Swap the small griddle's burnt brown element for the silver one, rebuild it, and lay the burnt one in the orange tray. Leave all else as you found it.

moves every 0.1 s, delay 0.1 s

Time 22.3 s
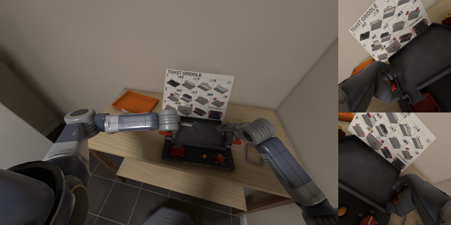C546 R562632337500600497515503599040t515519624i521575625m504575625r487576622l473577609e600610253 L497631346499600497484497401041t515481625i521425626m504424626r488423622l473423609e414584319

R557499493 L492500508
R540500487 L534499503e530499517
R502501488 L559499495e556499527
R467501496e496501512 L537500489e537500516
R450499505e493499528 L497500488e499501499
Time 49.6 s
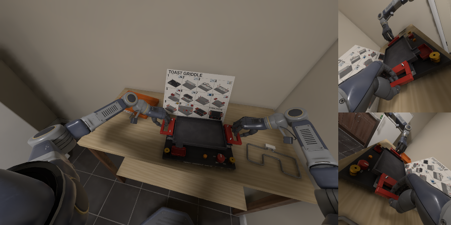C545 R586637347483598510407481531012t515532624i522557625m504561626r488564622l472556609e606598262 L484637362520598504402520499013t515467623i520440625m504437624r487434622l472439610e397590305

R499495499499500495500 L502495498501500506500
R499492499499500496500 L501492498501500505500
R500486499500500497500e505490502 L501488498500500503500
R500480499t501510497i499494498r500499500 L501482498
R499477498500500500500t501511497 L502478498
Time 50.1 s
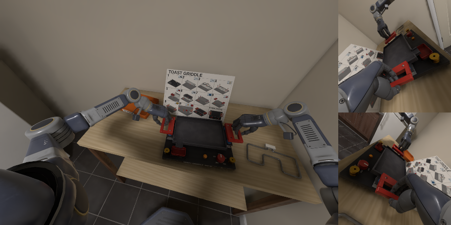C545 R586631347491599509405489531012t515532624i521557625m504561626r488563621l472556609e609594262 L484632362511599505401511499013t515467623i520440624m504437624r487434622l472439610e397583308

R489480500500499500500t502513496i499492497r500498500 L510478497500501500500e504486508
R475485503500497500500t501515495 L522481496500502500500e512487514
R462491506500496500500 L535489494500504500500t500488497i500507498l500501500e521491519
R452496507500495500500t500516495i499490496m501494497r500498499l500499500 L546496492500505500500t499492498i500507498m500502500e530496522
R448501507500494500500 L551501491500505500500t499490497i500508498e535498522
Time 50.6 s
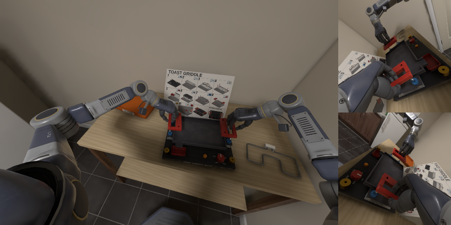C545 R573624349491599508404489526012t516532624i521558626m504560626r487562622l472556609e608592266 L496624360511599504401511504012t517465623i521438625m504437624r487436622l472439610e402577314

R449504506500494500500 L551503491501505500500t499488495i500509497m500503499e539499521
R459515504500495500500 L541515491501505500500t499487495e533506514
R472528503 L529528493t499486495i500510497m501504499l500501500
R485530501500499500500 L515530496500501500500
R495523500 L504524498500501500500
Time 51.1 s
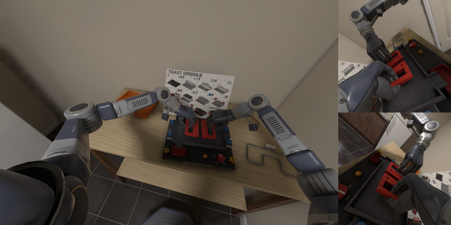C545 R552633351491599507402490518011t516532624i520558625m505559625r487561621l472555609e600596273 L518633356511599504401510512012t516465623i521439625m504437625r487436622l472440610e419579322

R499512499 L500513499
L499504498
R500499498
hold
hold
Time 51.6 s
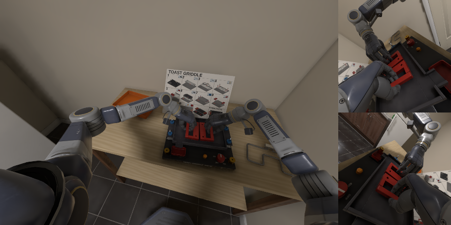C545 R551638352491599507402490518011t516532624i520558625m505559625r487561621l472555609e599599273 L518638356511599504401510512012t516466623i521440625m504438625r487436622l472441610e421584322

hold
hold
L499499500
hold
Rt499515495
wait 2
Rt499509497i500494498m500497499r501500500 Lt499491497i499505498m500502499
Rt500502500i500499500m500499500r500499500 Lt500499500i500501500m500501500r500501500
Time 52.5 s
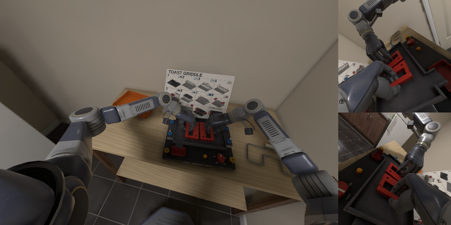C545 R551638351491599507402490518012t516532624i520558625m505559625r488561621l472555609e599599273 L518638356511599504401510512012t516466624i521440625m504438625r487436622l472441610e421584322

Rt500499500i500501500m500501500r500501500l500501500 Lt500501500i500499500m500499500r500499500l500499500
Rt500498500i500503500m500503500r499503500l500503500 Lt500502500i501497500m500497500r500497500l500497500
Rt500497500i500504500m500504500r500504500l500505500 Li500498500
Rr500502500
Ri500504500m500503500l500505500 Lm501500500
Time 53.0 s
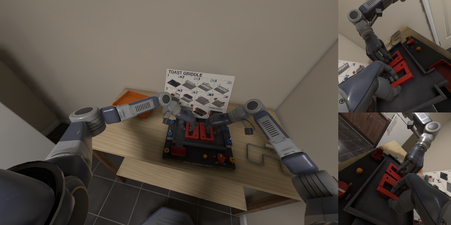C545 R551638351491599507402490518018t516529624i520561626m504563625r487564621l472558609e599599273 L518638356511599504401510512017t516468624i521437625m504435625r487434622l472438610e421584322

Rt500501500i500503500r500501500l500509500 Lt499502500i500499500m500501500l500494500
Rt500501500 Lm499500500
Lt499503500i500498500r500501500
R499493499t499500500e502494502 L499493498
R500480499e504489504 L499480498
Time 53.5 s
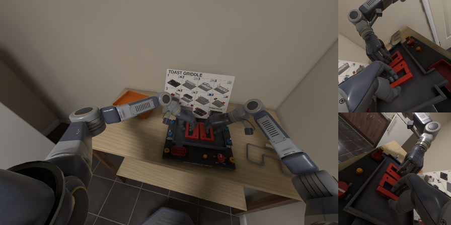C545 R551638351491599507402490518021t516529624i520565626m504565625r487566621l472568609e599599273 L518638356511599504401510512020t515471624i521435625m504435625r487434622l472432610e421584322

R508472498500501499500e507486503 L492472501501499501500
R524475496500502496500e511485498 L474475504501497504500e484479499
R536483494500503494500e513486494 L462483506501496506500e478480496
R534491494500504494500e511490493 L465492506501497506500
R524497496500503495500 L476498504501498505500
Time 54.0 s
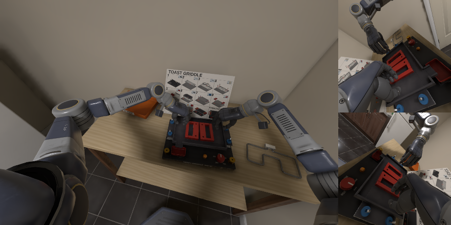C545 R564626350499600507403497522021t515529624i520565626m504565625r487566621l472568609e605591270 L505626359503600506400503508022t515471624i521435625m504435625r487434622l472432610e412574321

R513500498 L487499502
R505501499 L494500500500499501500
R501500499
hold
hold
R499508498 L500509499
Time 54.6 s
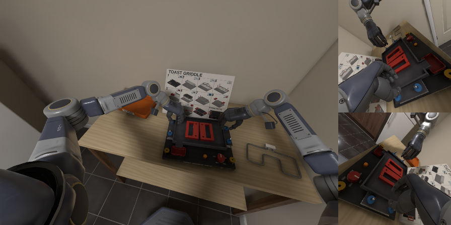C545 R568626350501600507403499523021t515529624i520565626m504565625r487566621l472568609e606591269 L501626360501600507400500506022t515471624i521435625m504435625r487434622l472432610e410573320

R499518499 L500518499
R500521499 L500520499
R499518499 L500518499
R499516499 L500516499
R499513499 L499513498e502506499
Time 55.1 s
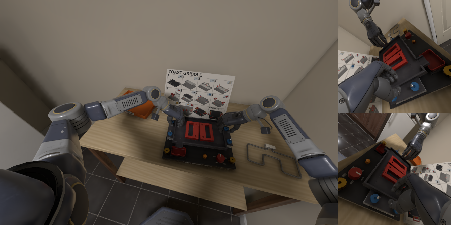C545 R568636350501600507403499523021t515529624i520565626m504565625r487566621l472568609e604596268 L502636360501600506400500506022t515471624i521435625m504435625r487434622l472432610e411579319

R499507498 L499507499e501501500
L499502499
R500499499
hold
Rt500503500i501495500m500496500r500497501l500496500 Lt500497500i500503500m500504500r500505500l500505500
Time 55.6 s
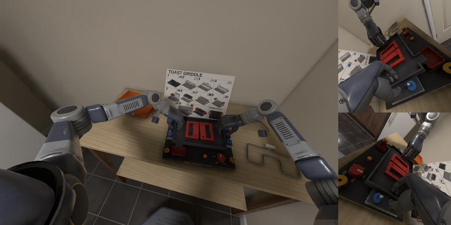C545 R568639350501600507403499523021t515529624i520565626m504565625r487566621l472568609e604597268 L501639360501600506400500506022t515471624i521435625m504435625r487434622l472432610e411579319

Rt500504500i501494500m500495500r500496501l500495500 Li500504500r500506500l500506500
Rt500504500i500494500m500495500r500496500 Li500504500m500504500r500506500l500506500
Rt500504501i500494500m500495500r500494500l501495500 Lt500497500i500504500m500505500r500506500l500506500
Ri500494500m500495500r500494500l501496500 Li500504500r500506500l500506500
Rt500504500i500494500m499495500r500495500l500496500 Li500504500m500505500r500506500l500507499
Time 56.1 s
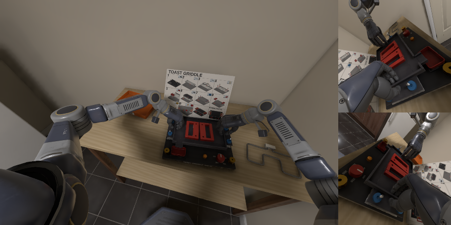C545 R568638350501600507403499523010t515533625i521557626m505559626r487560622l472562609e604597268 L501638360501600507400500506013t515468624i521440625m504441625r487442622l472440610e411579319

Rt500506500i500494500m500494500r500499500l500496500 Lt499497500i500505500m500505500r501501499l501506499
R500500499t500506499i500498499m500500499l500496500 Li500505500m500505500
Rt500502500i500498499m500498499r500498499l500495500 Lt500497501i500505500m501500500
Rt501508497i499492497m500496498l500492500 Lt500497501i500505500
Rt502515494i499487496m500493498r501497499 Lt500496500i500501499m500499499
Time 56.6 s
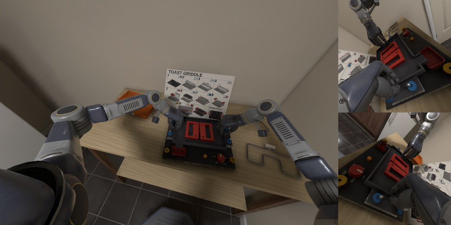C545 R568639350501600507403499523003t515537625i521554626m504556626r487558622l472554609e604597268 L502638360501600507400500506005t515464625i521446626m504444626r488443622l473447609e411579319

Rt502521491i498485494m500492496r501496499 Lt500498499i500502499m500501499l500502500
Lt501491497i499506498m500504499r500501499l500503500
Rt502521491i498486494m501492496 Lt502484494i499511496m500506498r500503499
R501498499m501493497 L500498499t502479492i498514494m500507497
R501491499 L500492499r500503499
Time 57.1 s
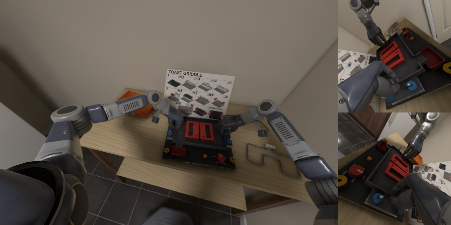C545 R568639350501600507403499523001t514538624i520553626m504555625r488557622l472549609e604597268 L502638360501600506400500506001t515462624i521447626m504444625r488443621l473450609e411579319

R501483499500501499500e504490503 L499484499i499513495m501507497r500503499
R500477499e505487504 L499477499
R500476498e504488505 L499476499501500500500
R500477498 L499477498
R499477499 L498477499
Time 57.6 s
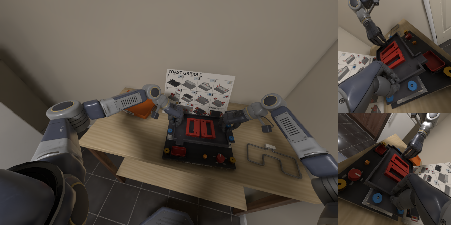C546 R568629349501600507403500523001t514538624i520553626m504555626r488557622l472549609e606592269 L502629359501600507400500507001t515462624i522447626m505444626r487443622l473450609e410574319

R497476500 L496477499
R491477499500500500500 L490477499
R475484500 L474484500e484492492
R460491502 L459492501500499500500e475497485
R452495503500499500500 L451497501e471501480
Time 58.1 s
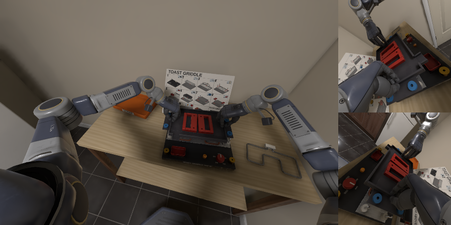C546 R558621350501600507403499523001t514538624i520553626m504555626r488557622l472549609e604589273 L491621360500600507400500506001t515462624i522446626m505444626r487443622l473450609e402571315

R451496503 L449498501500499499500e473504479
R451497503 L450498502e476504479
R452498502 L452498501e479502480
R453498502501500500500 L452498501500499501500
R453498502501499500500e480496521 L452498501
